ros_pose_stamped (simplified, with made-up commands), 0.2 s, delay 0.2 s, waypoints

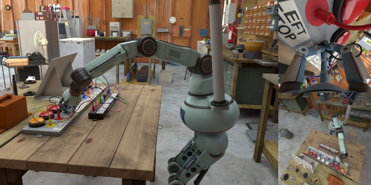R 675 250 44, 49 -43 -76, 56 -51 65, 4, tips 0 -7 142, 11 3 143, -10 4 143. Base. Camera 200 1369 464, 9 -96 -27, -100 -9 1
pose: {position: {x: 0.6747, y: 0.2500, z: 0.0438}, orientation: {x: 0.857, y: 0.382, z: 0.144, w: 0.313}}
gripper: {position: 0.0040}
thumb: {thumb_x: 0.0000, thumb_y: -0.0074, thumb_z: 0.1417}
index: {index_x: 0.0113, index_y: 0.0026, index_z: 0.1431}
middle: {middle_x: -0.0103, middle_y: 0.0036, middle_z: 0.1433}
base: {forward: 0.0000, left: 0.0000, turn_left: 0.000}

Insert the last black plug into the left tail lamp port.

pose: {position: {x: 0.6744, y: 0.2502, z: 0.0432}, orientation: {x: 0.858, y: 0.382, z: 0.143, w: 0.312}}
gripper: {position: 0.0380}
thumb: {thumb_x: 0.0000, thumb_y: -0.0261, thumb_z: 0.1463}
index: {index_x: 0.0243, index_y: 0.0146, index_z: 0.1471}
middle: {middle_x: -0.0253, middle_y: 0.0146, middle_z: 0.1473}
